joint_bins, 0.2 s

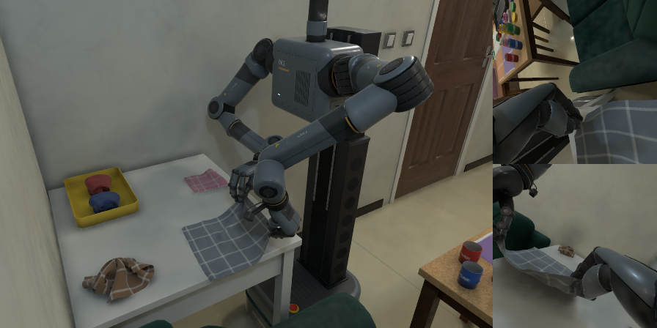R joints 32 31 -99 114 -41 -83 112, 373 72 850, 46 23 -86, 87 6 48, 0, tips 14 44 123, 24 50 125, 6 52 126, -13 48 121. L joints 82 85 -113 122 108 -63 157, 381 275 852, -4 -63 -77, 61 -63 48, 0, tips 14 -43 123, 24 -50 125, 6 -50 126, -13 -48 121. Torso joints 687. Base. Camera 861 925 1477, -46 -76 -46, -86 51 0

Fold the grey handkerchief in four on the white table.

129 129 131 133 135 129 124 1 128 128 128 128 128 128 128 128 128 128 128 128 130 128 130 127 131 125 127 0 128 128 128 128 128 128 128 128 128 128 128 128 128 128 128 128
